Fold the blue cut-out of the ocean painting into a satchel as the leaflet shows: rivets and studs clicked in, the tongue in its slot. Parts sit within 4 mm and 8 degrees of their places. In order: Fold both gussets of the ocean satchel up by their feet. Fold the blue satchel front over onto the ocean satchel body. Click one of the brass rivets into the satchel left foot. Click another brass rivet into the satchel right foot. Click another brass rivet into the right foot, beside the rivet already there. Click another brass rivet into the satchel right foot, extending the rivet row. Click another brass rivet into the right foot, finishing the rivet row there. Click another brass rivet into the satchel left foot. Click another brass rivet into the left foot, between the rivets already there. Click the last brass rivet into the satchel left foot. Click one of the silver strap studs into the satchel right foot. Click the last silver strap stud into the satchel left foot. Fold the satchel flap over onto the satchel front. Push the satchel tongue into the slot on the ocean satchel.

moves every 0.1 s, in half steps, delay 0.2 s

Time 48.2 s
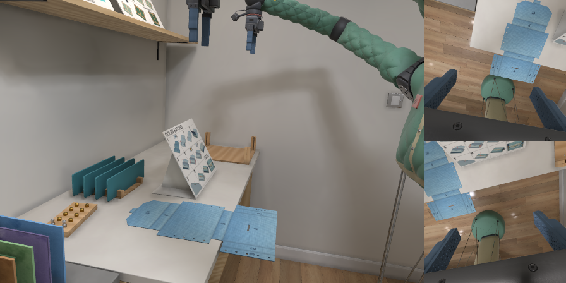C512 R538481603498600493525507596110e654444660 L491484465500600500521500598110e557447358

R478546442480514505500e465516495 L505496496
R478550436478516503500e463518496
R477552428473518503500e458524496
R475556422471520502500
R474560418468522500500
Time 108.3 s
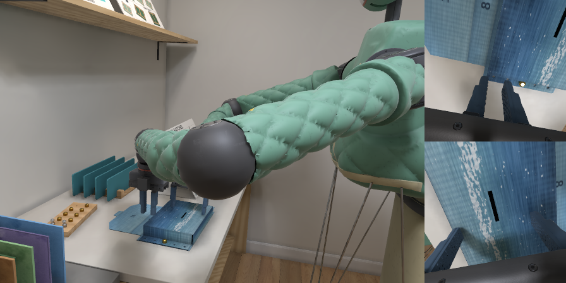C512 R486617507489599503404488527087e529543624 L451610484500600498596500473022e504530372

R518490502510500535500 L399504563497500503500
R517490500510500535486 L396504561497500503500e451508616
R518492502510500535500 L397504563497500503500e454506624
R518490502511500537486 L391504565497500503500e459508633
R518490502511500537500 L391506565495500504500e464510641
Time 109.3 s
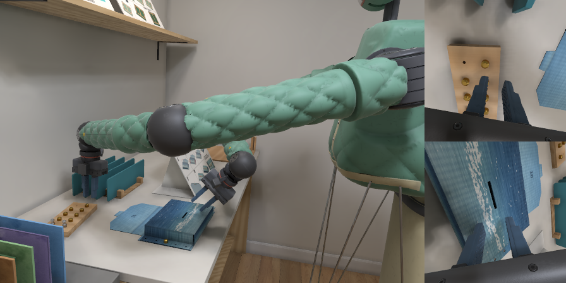C512 R494612508431569519433428518023e525542617 L396613516498600492596499473022e484531431

R508514499
R504516499501500504500
R503512501
hold
L501498502
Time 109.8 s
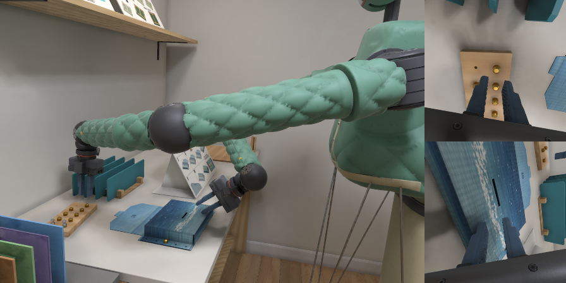C512 R496615508424561521441421516023e525545615 L395613517498600492596500473022e484531433

hold
R501502502 L503500501
L502516499
L502532499
L503538501
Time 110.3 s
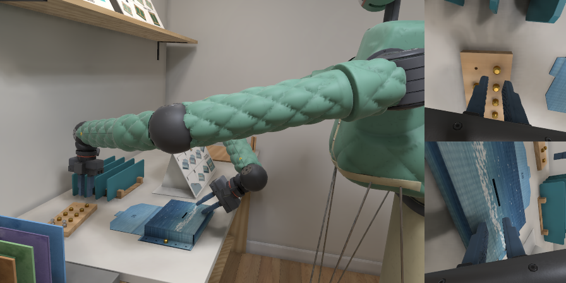C512 R496615508424561521441421516023e525545615 L394615517498600492596500473022e484532434

L503536501
L504524501
L504510501500500500478
L503500501
hold
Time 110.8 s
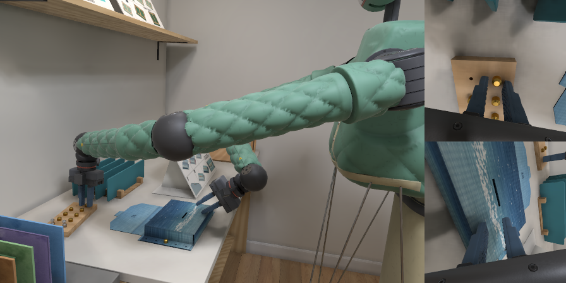C512 R496615508424561521441421516023e525545615 L395623517498600492596500473016e485537436

hold
hold
L502488499
L502476499
L504448501e494478513
L514428504e491468503
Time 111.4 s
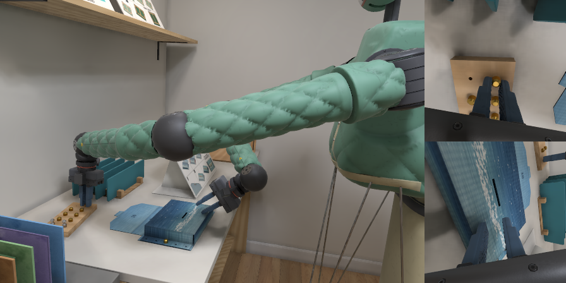C512 R496615508424561521441421516023e525545615 L394621517498600492596500473013e485536435

L551438512500496500500e496480482
L592464521500492500500
L613488526500490500500
L623502531499490498500
L625508531499490498500e507524485
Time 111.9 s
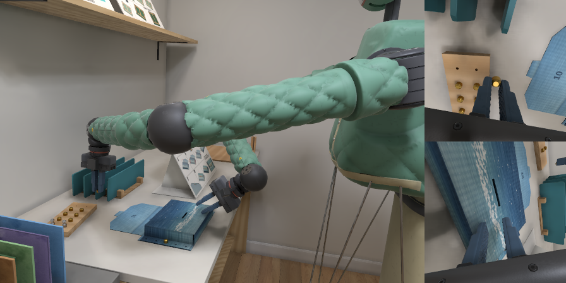C512 R496615508424561521441421516023e525545615 L411609521497600492598501478013e485531423

L625508531499488498500e508522487
L625510531499488498500e507520491
L625510531499490498500
L624510529499488498500
L625510531501488497500
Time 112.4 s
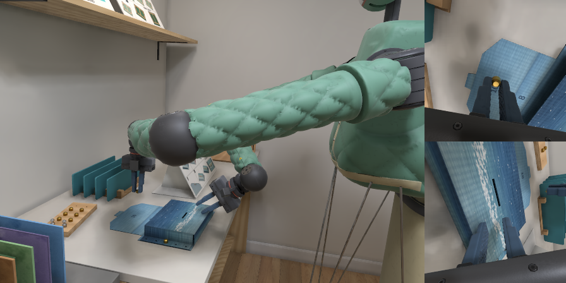C512 R496615508424561521441421516023e525545615 L444612529498600491599501488013e487535416

L625510531499490498500e506528513
L620508528500490500500e505524515
L604506525500490500500
L579506519499492498500
L546502511
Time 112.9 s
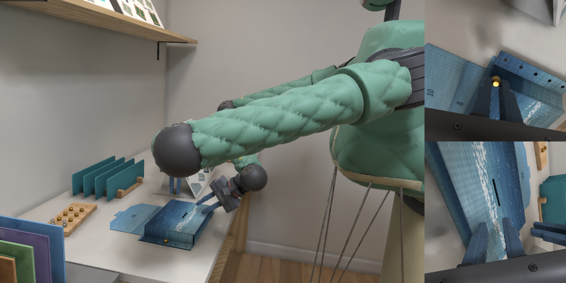C512 R496615508424561521441421516023e525545614 L476614536499600491600501498013e489541417

hold
L503498501
hold
L503500501500502500500
L502514499501508502500
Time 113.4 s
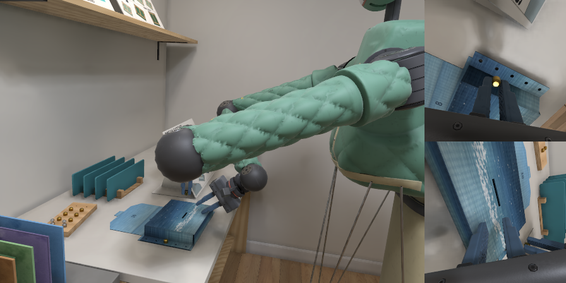C512 R496615508424561521441421516023e525545615 L482615538500600491600500500013e490543418

L502528499501514502500
L501532497500510500500
L501528497
L499520492
L497510484
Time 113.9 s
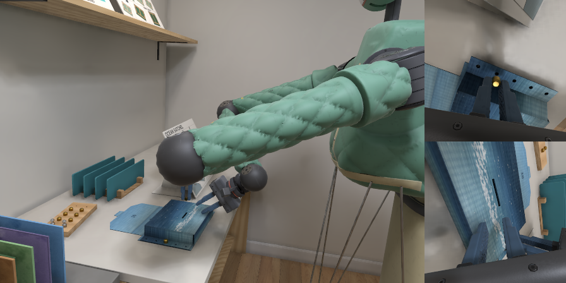C512 R496615508424561521441421516023e525545615 L482622537499600491600500493013e491546418

L498502482
L499500485
L499502492
L501504496
L502506499
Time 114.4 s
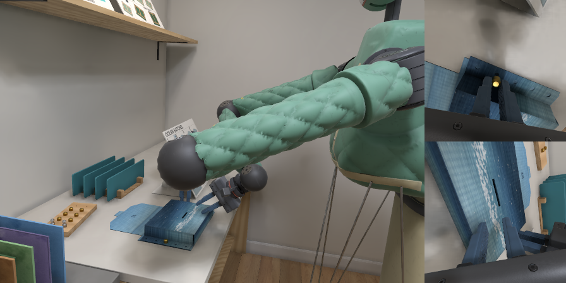C512 R496615508424561521441421516023e525545615 L481624534499600492600500493013e492547415

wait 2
L500498500
hold
L502498499
hold
L502498499500492500500
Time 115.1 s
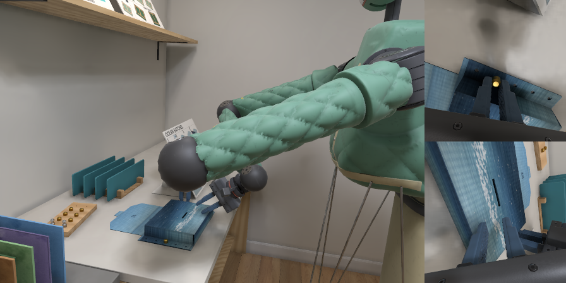C512 R496615508424561521441421516023e525545615 L481625534499600492600500493013e492547415

L504500499500486500500
L504504499e499502504
L502506499
L500506500
L502506499
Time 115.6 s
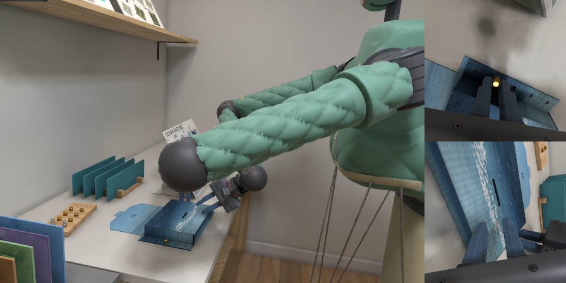C512 R496615508424561521441421516023e525545615 L481626533500600492600500499013e492547415

hold
hold
L503506501498500501510
L503506501500502500500
L503498501504512499500
L499488498508526499500
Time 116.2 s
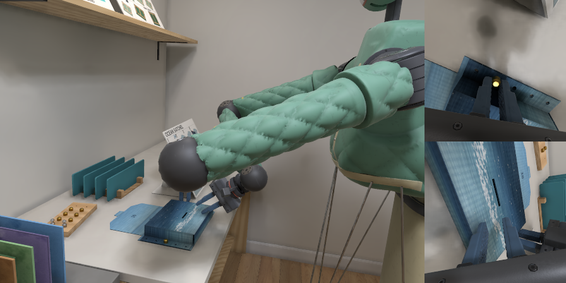C512 R496615508424561521441421516022e525545615 L481626534500600491600500499014e492548415

L499480498513532500500
L501476497513530500500
L501482497506518500500
hold
L503498501500502500500
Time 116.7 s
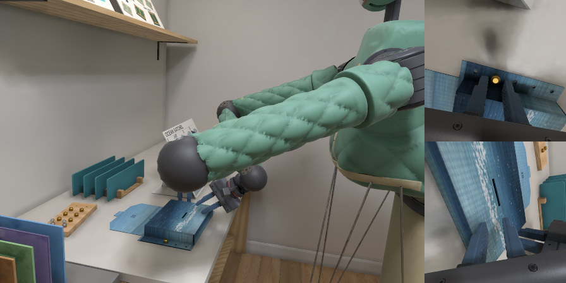C512 R496615507424561521441421516023e525545615 L480623533499600500597501476023e492545410

L503498501500500500477
hold
hold
hold
L503500501
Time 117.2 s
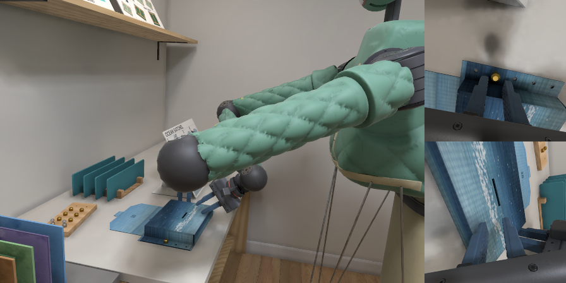C512 R496615507424561521441421516023e525545615 L480623533500600501597501475006e492545409

L503510501
L503518501
L501518502
L501522502
L503526501
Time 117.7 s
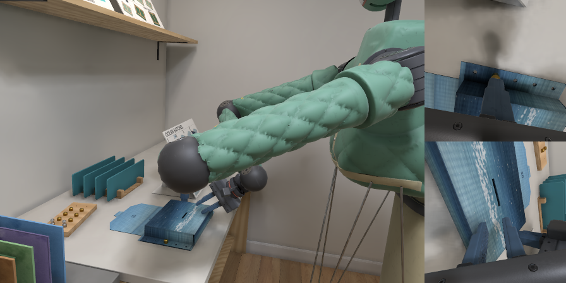C512 R496615507423561521441421516023e525545615 L480624533499600501597501475000e493546410

L503530501
hold
hold
L501506504497500499522
L502482506
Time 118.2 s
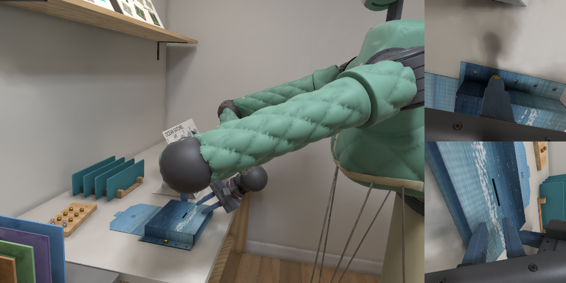C512 R496615507423561521441421516022e525545615 L481625533499600501597501475000e493546410

L502450506e490474501
R501500502 L497422499
R503488501 L464426489
R505476502 L428444483
R523468507 L403472477
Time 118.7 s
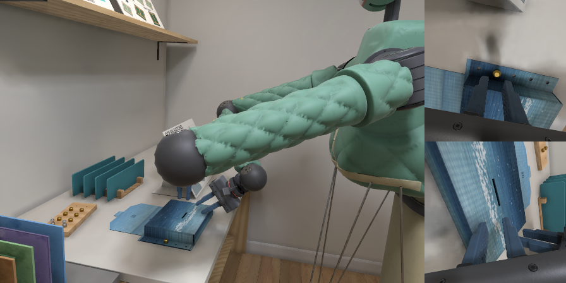C512 R496615508424561521441421516023e525544615 L479614533500600500597500475022e490539409

R545470514499498498500e504486518 L389492473
R568478525499498496500 L384504471e494488508
R582484535499498496500 L387504474e493488515
R589494543500498494500 L387504474501500502500
R589502548499500490500 L387502474
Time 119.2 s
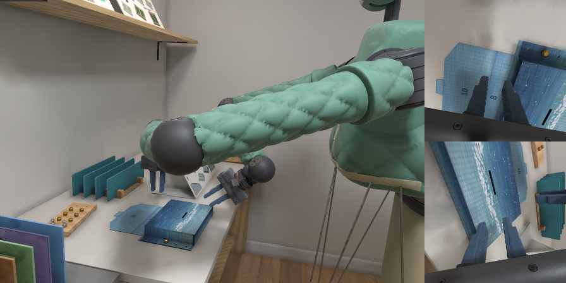C512 R507608512425563520439422516023e527543621 L450610526500600500597499475022e489534408

R587504550497502491500e537512553 L384502471
R580504546497500491500e535506547 L387504474
R568504538499500492500e530506543 L383504473
R550504527500500494500e523506530 L386504472
R529502515e514498521 L385504472
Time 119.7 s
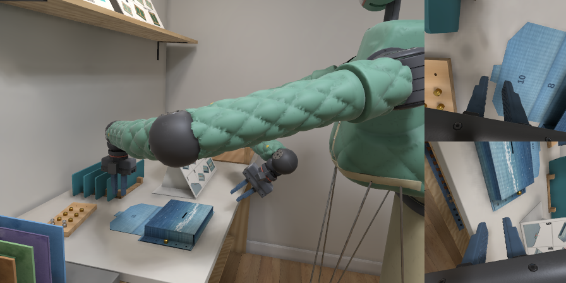C512 R529609524430569518433428517023e535546632 L418611518501600500597499475022e487533415

R510500505 L391504472
L407502477
L428502483
L463500492
hold
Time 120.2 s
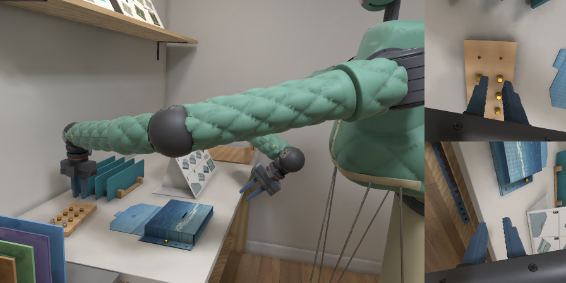C512 R534609527432571518431429517023e537547634 L388613511501600500597499475022e484532432

hold
hold
hold
hold
R500500500
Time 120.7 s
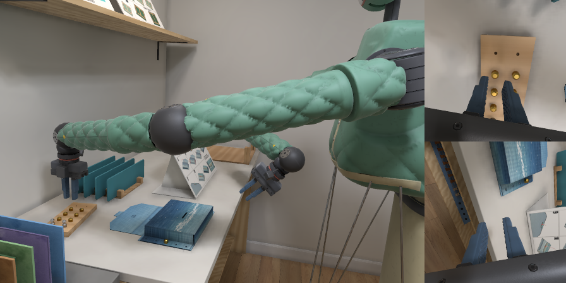C512 R534609527432571518431429517023e537547633 L385613510500600500597500475022e484532433

hold
hold
hold
L501512497
L501530496
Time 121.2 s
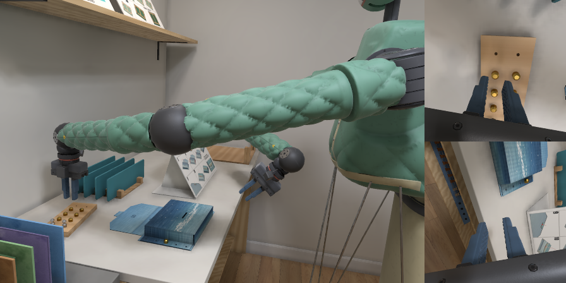C512 R534609527432571518431429517023e537547634 L385613510500600500597500475022e484532433

L503540497
L504536499e504520547
L504522501
L503506501500500500478
L504500499
